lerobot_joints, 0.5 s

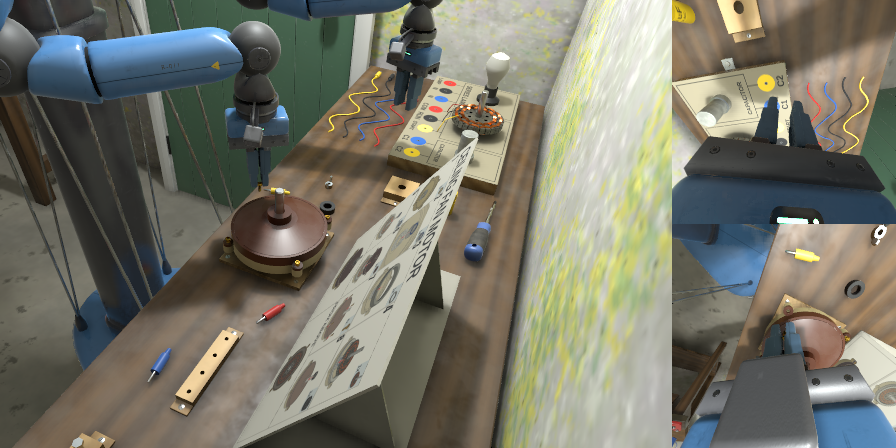R joints -41 -10 106 0 -95 -86, 300 -25 902, 0 -1 -100, 79 61 0, 8. L joints 14 6 96 0 -102 56, 459 313 942, 0 0 -100, -94 33 0, 20. Torso joints 832. Base. Camera 654 -618 1395, -25 72 -65, 92 39 8
{"right_j1.pos": -41.2, "right_j2.pos": -10.4, "right_j3.pos": 105.8, "right_j4.pos": -0.4, "right_j5.pos": -95.4, "right_j6.pos": -86.5, "right_grip.pos": 8, "left_j1.pos": 14.3, "left_j2.pos": 5.7, "left_j3.pos": 95.8, "left_j4.pos": 0.0, "left_j5.pos": -101.5, "left_j6.pos": 56.3, "left_grip.pos": 21, "t1.pos": 832.2, "forward.pos": 0.0, "left.pos": 0.0, "turn_left.pos": 0.0}

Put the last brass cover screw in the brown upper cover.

{"right_j1.pos": -44.2, "right_j2.pos": -8.6, "right_j3.pos": 101.1, "right_j4.pos": -0.4, "right_j5.pos": -92.5, "right_j6.pos": -92.1, "right_grip.pos": 0, "left_j1.pos": 14.3, "left_j2.pos": 5.7, "left_j3.pos": 95.8, "left_j4.pos": 0.0, "left_j5.pos": -101.5, "left_j6.pos": 56.3, "left_grip.pos": 21, "t1.pos": 832.2, "forward.pos": 0.0, "left.pos": 0.1, "turn_left.pos": 0.0}
